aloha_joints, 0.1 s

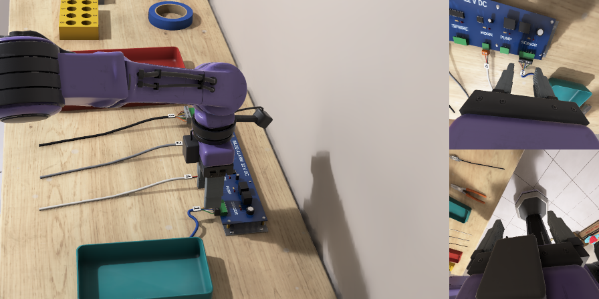R joints 142 4 66 82 112 102 -148, 421 56 1128, 0 0 -100, 0 -100 0, 94. L joints 111 25 -60 67 76 -75 169, 400 693 863, 1 2 -100, 73 -68 0, 41. Torso joints 705. Camera 846 -79 1645, -38 69 -61, 84 54 8
[1.939, 0.428, -1.048, 1.177, 1.322, -1.315, 2.954, 0.44, 2.478, 0.068, 1.158, 1.434, 1.957, 1.788, -2.579, 1.00, 0.705]

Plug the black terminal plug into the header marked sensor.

[2.046, 0.372, -1.107, 1.263, 1.294, -1.360, 2.955, 0.87, 2.479, 0.069, 1.158, 1.435, 1.957, 1.788, -2.579, 1.00, 0.705]
